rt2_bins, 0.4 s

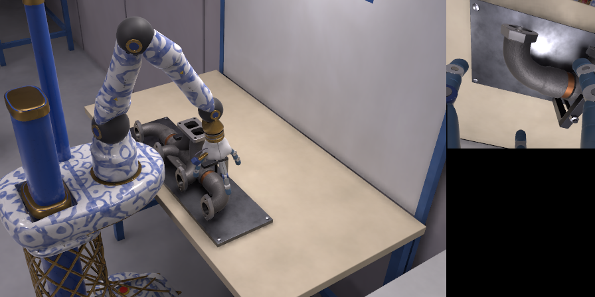R 343 -171 154, 13 -5 -99, 27 96 -1, 142, tips 0 -82 147, 71 41 147, -71 41 146. Base. Camera -395 -1320 1231, 44 68 -58, 85 -53 2

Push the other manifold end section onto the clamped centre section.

0 159 110 175 105 98 129 0 128 128 128 128 128 128 128 128 128 128 128 128
